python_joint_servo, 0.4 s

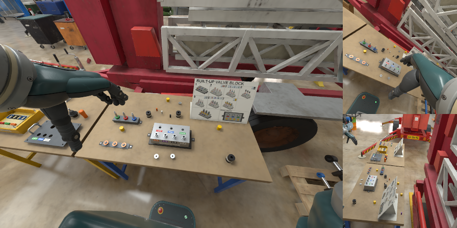R joints 142 -6 -76 108 108 -97 117, 242 194 511, 0 0 -100, 100 0 0, 96, tips 15 -12 123, 21 106 124, 4 106 125, -13 107 122, -28 104 102. Torso joints 829. Base. Camera 126 11 698, 64 13 -75, 19 -98 0
arm.servo_j([2.472, -0.107, -1.328, 1.881, 1.881, -1.689, 2.039])
arm.gripper.move(0.096)
arm.move_thumb(0.015, -0.012, 0.123)
arm.move_index(0.021, 0.106, 0.124)
arm.move_middle(0.004, 0.106, 0.125)
arm.move_ring(-0.013, 0.107, 0.122)
arm.move_little(-0.028, 0.104, 0.102)
torso.move(0.829)
base.move(0.000, 0.000, 0.000)

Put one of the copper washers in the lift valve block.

arm.servo_j([2.472, -0.114, -1.330, 1.874, 1.880, -1.688, 2.037])
base.move(0.031, 0.059, 0.000)
